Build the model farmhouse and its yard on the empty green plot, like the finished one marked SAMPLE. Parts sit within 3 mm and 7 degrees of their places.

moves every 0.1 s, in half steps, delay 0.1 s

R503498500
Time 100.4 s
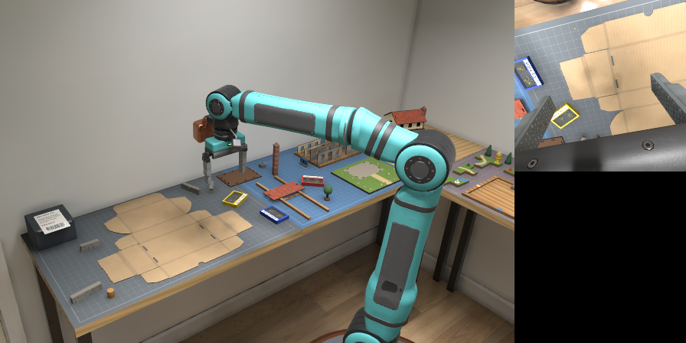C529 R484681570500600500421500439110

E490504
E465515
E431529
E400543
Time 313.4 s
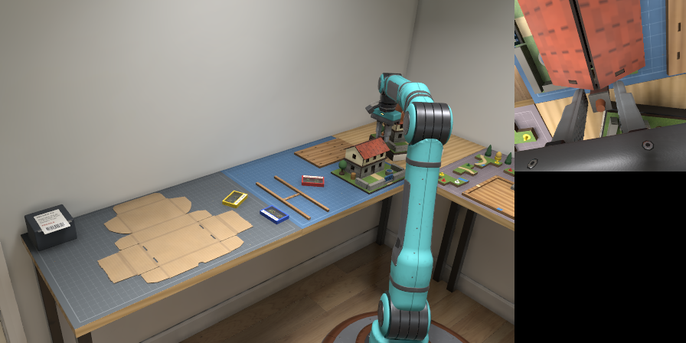C529 R635709706500600500439500579031

R500452497
R500424497
R501402498500500500540
R501378498500500500540
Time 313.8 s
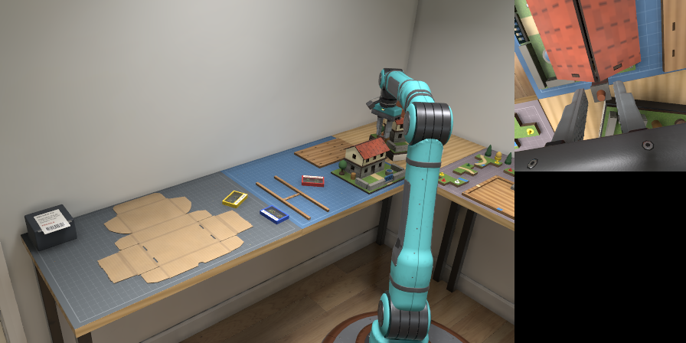C529 R635700706500600500439500579031

R500366497500500500540
R500378497500500500540
R498406496500500500533
R500446497
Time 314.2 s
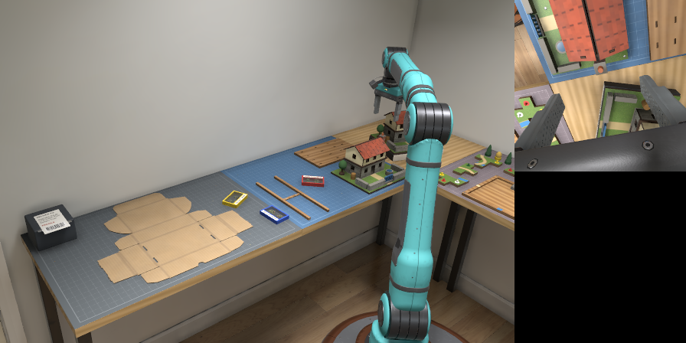C529 R635679706500600500439500579108

R500474497
hold
hold
hold
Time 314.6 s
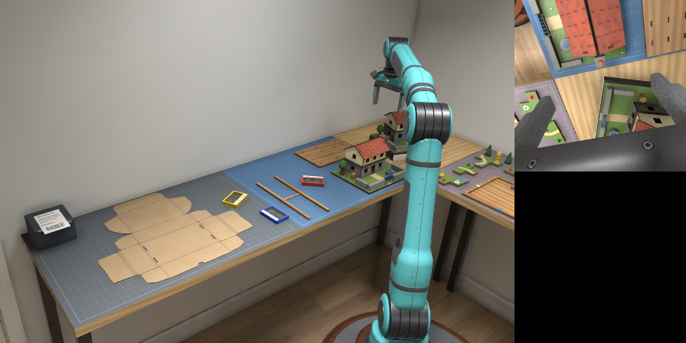C529 R635675706500600500439500579110

hold
hold
hold
hold
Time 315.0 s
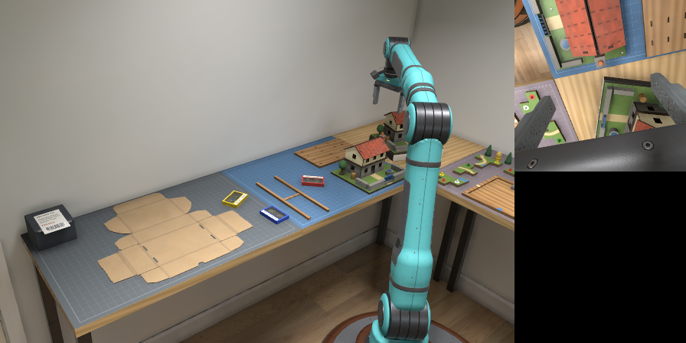C529 R635675706500600500439500579110

hold
hold
hold
hold
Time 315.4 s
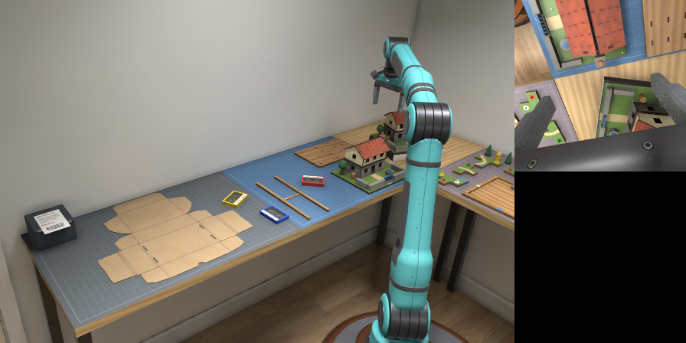C529 R635675706500600500439500579110

done
